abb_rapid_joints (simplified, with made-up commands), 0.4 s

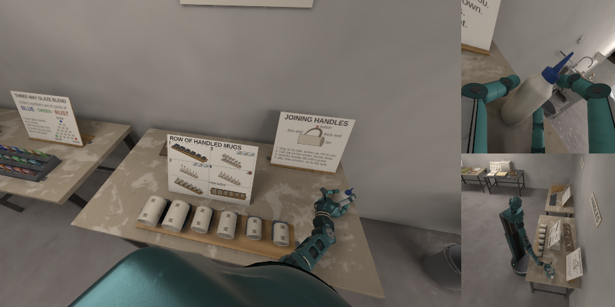R joints 13 21 52 102 -33 -25, 703 -103 67, 94 -34 -4, -33 -93 16, 62, tips 0 -40 153, 34 20 153, -34 20 153. Torso joints 693. Base. Head 42 48. Camera 89 53 766, 50 45 -74, 67 -74 0
MoveAbsJ [13.2,20.7,51.8,102.5,-33.4,-25.5], v10, fine, tool0;
g_MoveTo 62.3;
Set_thumb [0.0,-39.8,153.0];
Set_index [34.0,19.7,152.9];
Set_middle [-34.0,19.6,152.8];
Set_torso [693.0];
Set_base [0.0,0.0,0.0];
Set_head [42.0,48.1];

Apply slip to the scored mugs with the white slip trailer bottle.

g_MoveTo 46.8;
Set_thumb [0.0,-31.2,152.8];
Set_index [28.0,16.1,152.9];
Set_middle [-27.9,16.0,152.8];
Set_head [41.9,48.1];
